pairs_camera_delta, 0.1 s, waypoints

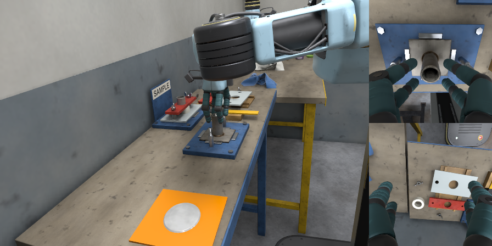R 284 -329 1166, 10 92 37, -28 38 -88, 112, tips 19 -66 131, 19 66 131, -19 66 131, -19 -66 131. L 97 -24 832, 9 92 39, 37 -40 84, 38, tips 18 27 131, 19 -28 131, -19 -27 131, -19 27 131. Base. Camera 378, -10 -92 -37

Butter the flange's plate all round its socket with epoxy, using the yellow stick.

R: position x=+0 y=+0 z=+1 rotation rx=+0.1 ry=+0.0 rz=+0.0 | L: position x=+0 y=+0 z=+0 rotation rx=-0.5 ry=+0.2 rz=-0.3 grip=+1 thumb thumb_x=+0 thumb_y=+0 thumb_z=+0 index index_x=+0 index_y=-1 index_z=+0 middle middle_x=+0 middle_y=+0 middle_z=+0 ring ring_x=+0 ring_y=+0 ring_z=+0 | base forward=+0 left=+0 turn_left=+0.0
